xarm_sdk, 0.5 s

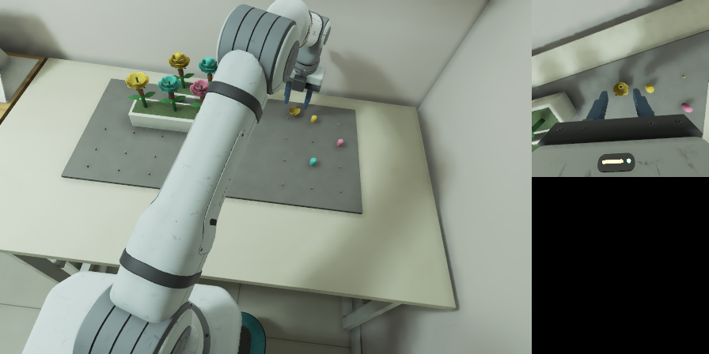R 717 -208 63, -1 0 -100, -22 -98 0, 45. Base. Camera 13 -130 738, 54 -2 -84, 9 -99 8
arm.set_servo_cartesian([716.9, -208.3, 63.3, -179.9, 0.4, -12.5])
arm.set_gripper_position(349)
base.move(0.0, 0.0, 0.0)

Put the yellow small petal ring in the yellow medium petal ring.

arm.set_servo_cartesian([716.1, -208.4, 44.0, -180.0, 0.3, -13.0])
arm.set_gripper_position(326)
base.move(0.1, 0.0, 0.0)
